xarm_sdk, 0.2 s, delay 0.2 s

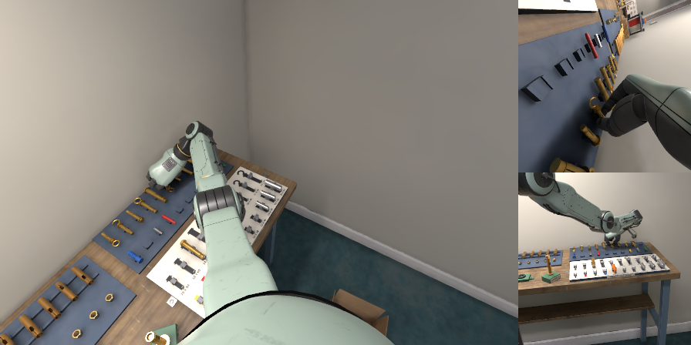R 557 525 28, 12 55 -82, -96 29 5, 0, tips 20 43 148, 22 67 150, 8 53 88, -13 48 78. Base. Camera 105 21 752, 63 18 -76, 27 -96 0
arm.set_servo_cartesian([556.8, 524.7, 27.6, 176.6, 34.3, -108.7])
arm.set_gripper_position(0)
arm.move_thumb(19.6, 43.2, 148.4)
arm.move_index(21.9, 67.5, 150.3)
arm.move_middle(8.0, 52.6, 88.3)
arm.move_ring(-13.1, 48.4, 78.1)
base.move(0.0, 0.0, 0.0)

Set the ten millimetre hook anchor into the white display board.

arm.set_servo_cartesian([557.6, 522.9, 31.3, 176.6, 34.3, -109.5])
arm.move_thumb(20.4, 54.5, 144.8)
arm.move_index(23.6, 54.3, 145.7)
arm.move_middle(8.0, 52.7, 81.6)
arm.move_ring(-13.1, 48.4, 73.0)
